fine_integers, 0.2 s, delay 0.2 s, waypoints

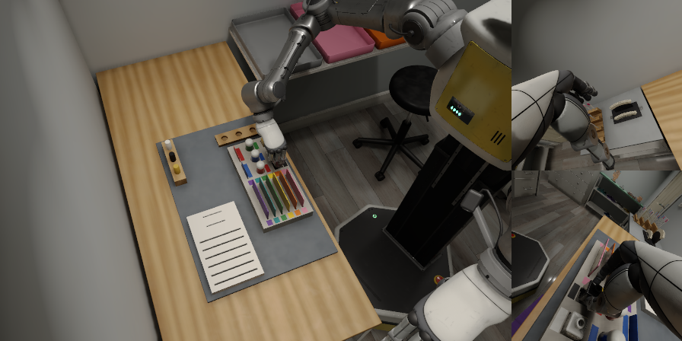R 391 -394 82, -4 8 -100, 23 97 7, 13, tips 15 29 134, 16 67 135, 7 49 67, -11 47 60. L 648 222 557, 0 0 -100, -100 0 0, 104, tips 9 10 133, 25 -112 135, 7 -113 135, -11 -113 131. Base. Camera 920 198 1156, -34 -46 -82, -81 59 0
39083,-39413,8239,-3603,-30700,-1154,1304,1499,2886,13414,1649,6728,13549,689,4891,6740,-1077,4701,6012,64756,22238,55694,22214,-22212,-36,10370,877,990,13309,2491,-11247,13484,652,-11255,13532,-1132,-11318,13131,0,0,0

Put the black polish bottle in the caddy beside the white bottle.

39083,-39413,7239,-3590,-30663,-1167,0,1499,4687,12913,1931,5001,12956,681,4811,6801,-1076,4709,6014,64764,22195,55701,22207,-22214,-21,10370,877,990,13310,2491,-11247,13484,653,-11255,13532,-1132,-11318,13131,-1,-27,-2
